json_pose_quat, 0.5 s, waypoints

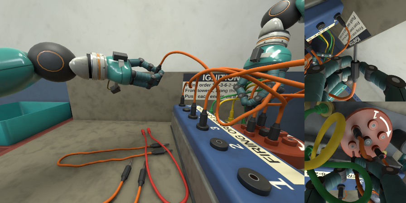R 457 -303 1005, -14 29 -95, -98 -18 9, 3, tips 0 -13 145, 12 7 146, -12 7 147. L 530 -44 1084, 45 -89 -5, 68 31 66, 9, tips 0 13 144, 12 -13 146, -12 -12 146. Base. Head -4 13. Camera 201 -7 1070, 97 -7 -23, -7 -100 0
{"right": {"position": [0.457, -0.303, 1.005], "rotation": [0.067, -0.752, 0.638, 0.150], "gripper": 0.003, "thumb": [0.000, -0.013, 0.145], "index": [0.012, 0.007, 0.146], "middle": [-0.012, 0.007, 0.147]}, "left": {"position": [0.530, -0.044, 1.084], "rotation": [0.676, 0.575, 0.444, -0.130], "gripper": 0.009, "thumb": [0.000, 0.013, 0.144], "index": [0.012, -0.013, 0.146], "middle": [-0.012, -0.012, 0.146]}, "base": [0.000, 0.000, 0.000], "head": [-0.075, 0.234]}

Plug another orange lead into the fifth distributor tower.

{"right": {"position": [0.458, -0.313, 0.990], "rotation": [0.067, -0.753, 0.637, 0.149], "gripper": 0.000, "thumb": [0.000, 0.010, 0.133], "index": [0.012, -0.010, 0.137], "middle": [-0.012, -0.012, 0.137]}, "left": {"gripper": 0.000, "thumb": [0.000, 0.001, 0.139], "index": [0.012, -0.004, 0.142], "middle": [-0.012, -0.002, 0.142]}}
